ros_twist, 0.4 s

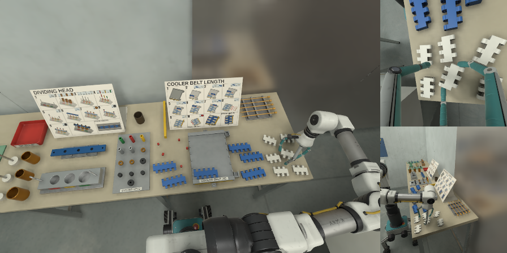R 364 -574 40, -18 14 -97, 79 -57 -23, 84, tips 0 -47 199, 42 24 200, -43 24 199. Base. Head -6 60. Camera 66 -20 994, 49 -4 -87, -10 -99 -1

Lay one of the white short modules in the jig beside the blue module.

twist: {linear: {x: -0.024, y: 0.218, z: 0.022}, angular: {x: -0.01, y: -0.01, z: 0.26}}
gripper: {position: 0.069}
thumb: {thumb_x: 0.000, thumb_y: 0.000, thumb_z: 0.000}
index: {index_x: -0.004, index_y: -0.001, index_z: -0.001}
middle: {middle_x: 0.000, middle_y: 0.000, middle_z: 0.000}
cmd_vel: {linear: {x: 0.000, y: 0.000}, angular: {z: 0.000}}
head: {pan: 0.00, tilt: 0.00}
